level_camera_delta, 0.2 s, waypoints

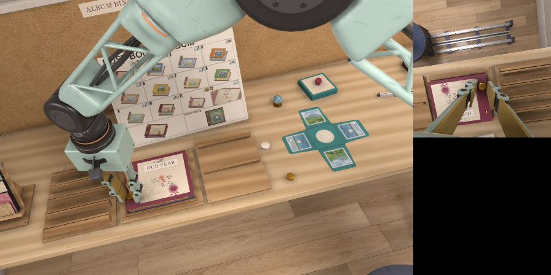R -291 724 438, 0 100 0, -100 0 9, 31. Base. Camera 778, -8 76 65, 99 11 0

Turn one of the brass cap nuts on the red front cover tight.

R500500500500458500500 B500500500
